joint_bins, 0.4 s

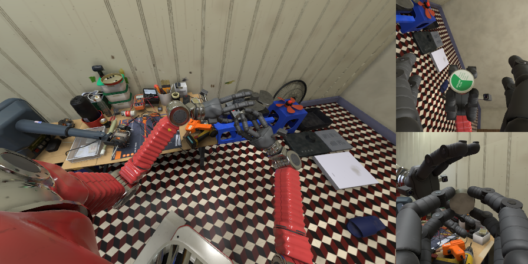R joints 51 -6 -14 73 115 -66 -9, 653 100 600, 14 89 42, 98 -18 5, 16, tips 18 -16 146, 18 16 146, -18 19 146, -18 -19 146. L joints 36 17 -5 124 -129 53 -45, 664 128 613, 76 -63 -19, -11 -41 91, 126, tips 18 74 147, 18 -73 147, -18 -73 147, -18 73 147. Torso joints 55. Camera 249 42 956, 53 35 -77, 55 -84 0

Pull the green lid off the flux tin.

128 128 128 128 128 128 128 27 128 128 128 128 128 128 128 128 128 128 128 128 135 148 131 119 168 128 104 206 128 119 127 128 139 127 128 139 127 128 117 127 128
